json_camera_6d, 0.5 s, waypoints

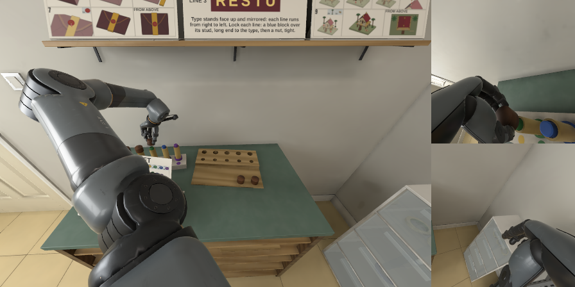R 515 130 167, 0 80 60, 79 -37 49, 96, tips 17 -13 122, 29 106 123, 6 107 125, -18 107 121. L -344 -18 771, -18 88 43, 75 41 -53, 31, tips 16 -24 123, 26 -71 125, 6 -71 124, -14 -43 57. Base. Head 52 37. Camera 635, 0 -80 -60
{"right": {"position": [0.515, 0.130, 0.167], "rotation": [-0.614, -0.476, 0.629, 0.789, -0.370, 0.490], "gripper": 0.096, "thumb": [0.017, -0.013, 0.122], "index": [0.029, 0.106, 0.123], "middle": [0.006, 0.107, 0.125], "ring": [-0.018, 0.107, 0.121]}, "left": {"position": [-0.344, -0.018, 0.771], "rotation": [0.641, -0.231, 0.732, 0.747, 0.406, -0.527], "gripper": 0.031, "thumb": [0.016, -0.024, 0.123], "index": [0.026, -0.071, 0.125], "middle": [0.006, -0.071, 0.124], "ring": [-0.014, -0.043, 0.057]}, "base": [0.000, 0.000, 0.000], "head": [0.908, 0.647]}

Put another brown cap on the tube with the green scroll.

{"right": {"position": [0.515, 0.129, 0.168], "rotation": [-0.614, -0.476, 0.629, 0.789, -0.370, 0.490], "gripper": 0.096, "thumb": [0.017, -0.013, 0.122], "index": [0.029, 0.106, 0.124], "middle": [0.006, 0.107, 0.125], "ring": [-0.018, 0.107, 0.121]}, "left": {"position": [-0.344, 0.002, 0.784], "rotation": [0.641, -0.231, 0.732, 0.747, 0.406, -0.526], "gripper": 0.015, "thumb": [0.019, -0.048, 0.116], "index": [0.025, -0.058, 0.121], "middle": [0.006, -0.058, 0.120], "ring": [-0.014, -0.043, 0.057]}, "base": [0.001, 0.000, -0.001], "head": [0.907, 0.647]}
